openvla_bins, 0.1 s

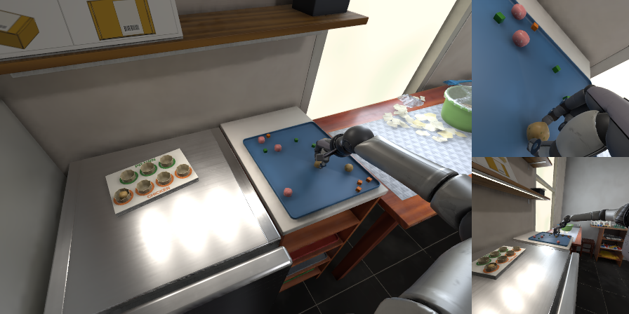R 275 16 743, 0 71 71, -13 -70 70, 12, tips 13 21 104, 12 55 106, 6 36 59, -8 34 52. Base. Camera 563, 0 -71 -71

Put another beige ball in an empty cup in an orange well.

126 121 121 128 128 128 0 128 128 128 128 128 128 128 128 128 128 128 128 128 128 128
